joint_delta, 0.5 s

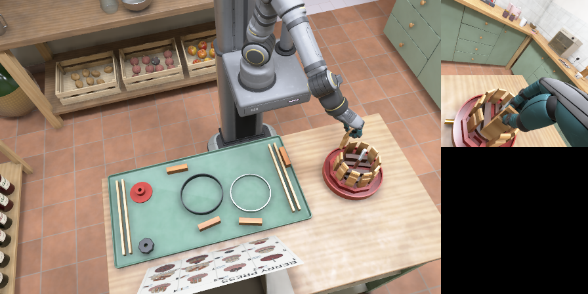R joints -59 3 -46 119 48 34 -54, 441 182 214, -9 17 -98, 81 58 3, 3, tips 13 33 105, 18 50 105, 3 49 105. Torso joints 586. Base. Camera 942 -305 1128, -51 8 -85, 24 97 -5

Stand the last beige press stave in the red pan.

R525614508537759495256497t500511496i500494498m500495498 B500500500
